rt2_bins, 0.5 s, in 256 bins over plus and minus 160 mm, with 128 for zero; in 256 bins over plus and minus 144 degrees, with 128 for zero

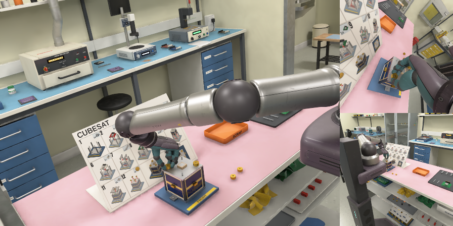R 528 314 987, -1 0 -100, -9 -100 0, 11, tips 15 33 124, 24 58 125, 7 59 125, -10 43 56, -22 42 51. Base. Camera -223 833 1585, 73 -55 -41, -64 -75 -14

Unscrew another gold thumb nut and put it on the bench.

0 129 128 128 128 128 128 255 128 123 131 129 131 129 127 130 129 128 128 128 128 128 128 128 128 128
